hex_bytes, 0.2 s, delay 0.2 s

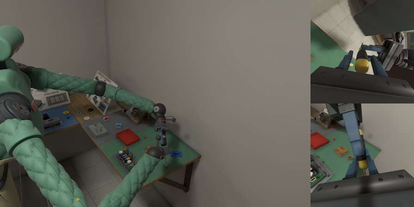R 94 960 1145, 31 47 82, 92 -36 -15, 27. L 90 936 1173, 15 71 -68, -34 -61 -71, 54. Base. Camera 1177, 2 49 87, 100 -4 0

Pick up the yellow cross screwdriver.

800800800800800800FFF804804800800800800DF7800800800
